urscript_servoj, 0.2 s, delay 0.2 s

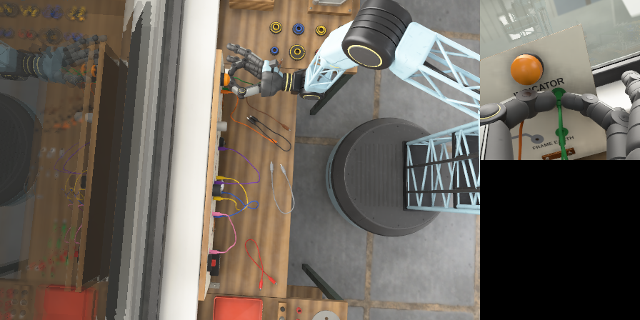R joints 28 84 1 95 -22 -89 110, 831 -273 175, 100 -9 1, -8 -93 -36, 5, tips 0 -17 159, 30 94 177, 0 11 161, -30 94 176. Torso joints 804. Base. Camera 793 118 1467, 0 -9 -100, -100 -3 1
servoj([0.4837, 1.4648, 0.0205, 1.6564, -0.3901, -1.5499, 1.9276])
rq_move(246)
set_thumb([0.000, -0.017, 0.159])
set_index([0.030, 0.094, 0.177])
set_middle([0.000, 0.011, 0.161])
set_ring([-0.030, 0.094, 0.176])
set_torso([0.804])
set_base([0.000, 0.000, 0.0000])

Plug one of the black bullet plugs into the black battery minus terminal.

servoj([0.4773, 1.3437, -0.0385, 1.7667, -0.4815, -1.3612, 1.9977])
rq_move(214)
set_thumb([0.000, -0.027, 0.158])
set_index([0.030, 0.115, 0.165])
set_middle([0.000, 0.023, 0.160])
set_ring([-0.030, 0.114, 0.165])
set_base([0.000, 0.000, -0.0001])
